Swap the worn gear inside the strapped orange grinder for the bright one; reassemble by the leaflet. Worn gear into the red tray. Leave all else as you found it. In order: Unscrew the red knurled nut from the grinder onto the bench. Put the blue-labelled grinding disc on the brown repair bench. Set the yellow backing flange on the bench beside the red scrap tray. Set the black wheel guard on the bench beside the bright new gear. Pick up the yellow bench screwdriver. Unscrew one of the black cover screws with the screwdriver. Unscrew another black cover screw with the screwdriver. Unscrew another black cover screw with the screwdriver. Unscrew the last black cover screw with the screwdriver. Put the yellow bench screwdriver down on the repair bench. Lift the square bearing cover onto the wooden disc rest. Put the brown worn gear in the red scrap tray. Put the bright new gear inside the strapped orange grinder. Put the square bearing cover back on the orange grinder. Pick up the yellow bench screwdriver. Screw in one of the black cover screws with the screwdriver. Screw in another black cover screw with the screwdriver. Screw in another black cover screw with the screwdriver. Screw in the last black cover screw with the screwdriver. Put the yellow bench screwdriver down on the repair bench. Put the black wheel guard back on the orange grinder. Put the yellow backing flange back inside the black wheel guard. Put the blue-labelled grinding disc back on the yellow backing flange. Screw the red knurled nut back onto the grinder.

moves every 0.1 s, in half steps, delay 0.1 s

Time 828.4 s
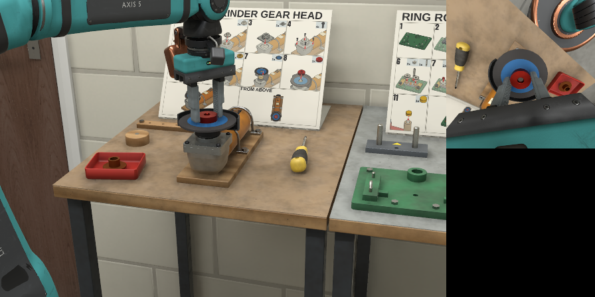C522 R490597542500600500416500446041

R501500498500546500490
R501500498500590500500
R501500498500622500500
R501500498500636500500
R500500498500638500500
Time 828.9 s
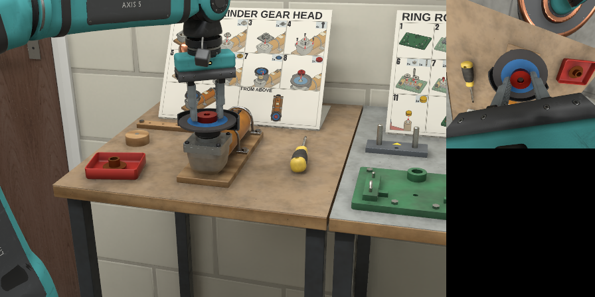C522 R490597542500600500400500496041

R500500498500638500500
R499500498500638500500
R499500498500638500500
R499500498500638500500
R498498499500638500500
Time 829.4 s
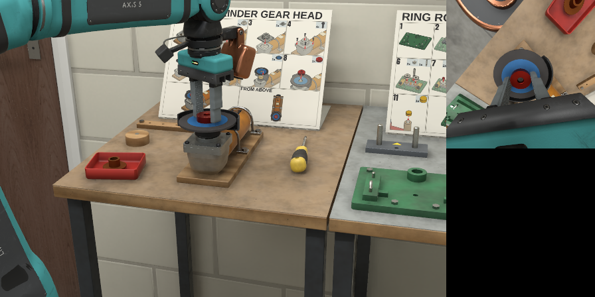C522 R490598542500600500447500585041

R501498498500638500500
R500498498500636500500
R500498498500636500500
R500498498500638500500
R499498498500638500500
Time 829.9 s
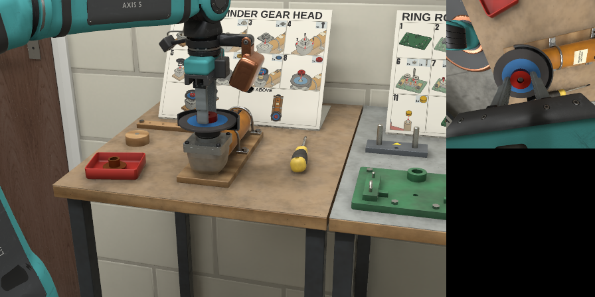C522 R490598542500600500546500589041

R499498498500634500490
R500498500500594500490
R500498500500550500490
R501498498
hold
